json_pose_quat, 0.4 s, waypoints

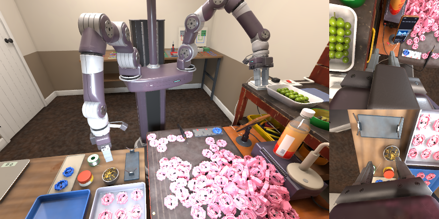R 391 -392 798, 1 1 -100, 100 -4 1, 62. L 467 373 1018, 48 -14 -87, -27 -96 1, 30. Base. Camera 889 -354 1303, -76 35 -54, 42 91 0
{"right": {"position": [0.391, -0.392, 0.798], "rotation": [0.001, -0.720, -0.694, -0.004], "gripper": 0.062}, "left": {"position": [0.467, 0.373, 1.018], "rotation": [0.040, 0.957, -0.133, 0.256], "gripper": 0.030}, "base": [0.000, 0.000, 0.000]}

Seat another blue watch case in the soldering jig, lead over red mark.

{"right": {"position": [0.379, -0.553, 0.762], "rotation": [-0.006, -0.691, -0.723, 0.001]}, "left": {"position": [0.467, 0.372, 1.018]}}
